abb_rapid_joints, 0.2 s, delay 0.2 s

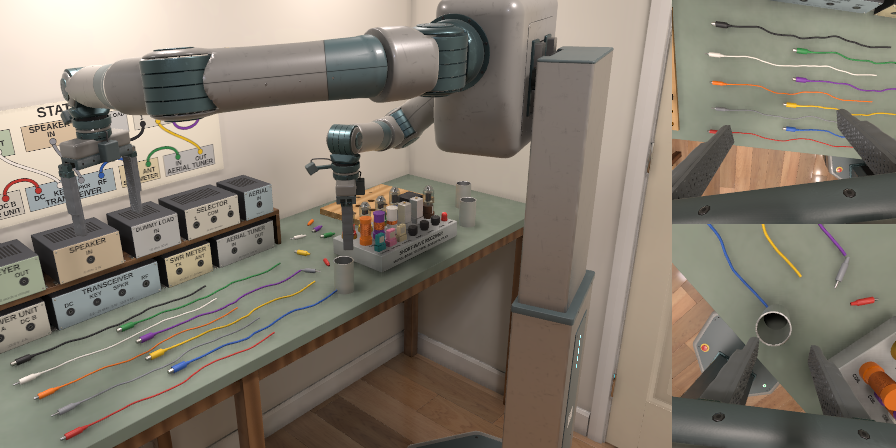R joints 50 16 -85 117 53 -101 67, 388 12 954, -1 -1 -100, 48 -88 0, 61. L joints 91 58 -97 79 -88 84 -159, 653 503 1142, 0 0 -100, 0 -100 0, 128. Torso joints 922. Base. Camera -340 1255 1577, 49 -79 -37, -86 -51 -3
T_ROB_R: MoveAbsJ [50.1,15.6,-84.8,117.2,52.8,-101.4,67.4], vmax, fine, tool0;
T_ROB_R: g_MoveTo 61.5;
T_ROB_L: MoveAbsJ [91.3,58.3,-97.4,79.0,-88.3,83.8,-159.4], vmax, fine, tool0;
T_ROB_L: g_MoveTo 128.0;
Set_torso [922.3];
Set_base [0.0,0.0,0.0];

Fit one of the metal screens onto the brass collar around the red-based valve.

T_ROB_R: MoveAbsJ [49.1,13.0,-86.3,113.2,50.4,-99.3,65.5], vmax, fine, tool0;
T_ROB_L: MoveAbsJ [91.3,58.3,-97.4,79.0,-88.3,83.8,-159.3], vmax, fine, tool0;
